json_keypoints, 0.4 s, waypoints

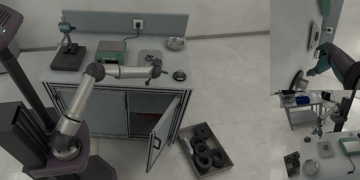R 659 488 480, 73 35 -58, -43 90 0, 64, tips 15 -7 124, 15 100 125, 6 43 74, -10 40 66, -21 39 59. Camera 345 -457 1341, 9 66 -74, 99 -13 0
{"arm": {"points": [571.2, 446.7, 549.6, 677.3, 450.4, 479.6, 641.5, 526.1, 479.5], "thumb": [15.3, -6.9, 124.1], "index": [15.3, 100.3, 125.3], "middle": [6.0, 43.5, 74.0], "ring": [-10.0, 39.9, 65.8], "little": [-21.2, 39.2, 59.3]}}

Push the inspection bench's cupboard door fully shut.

{"arm": {"points": [606.0, 279.8, 532.1, 712.1, 273.8, 462.4, 683.4, 352.4, 462.2], "thumb": [15.4, -6.8, 124.2], "index": [15.3, 100.3, 125.4], "middle": [6.0, 43.9, 73.9], "ring": [-10.1, 39.8, 65.8], "little": [-20.9, 39.7, 58.6]}}
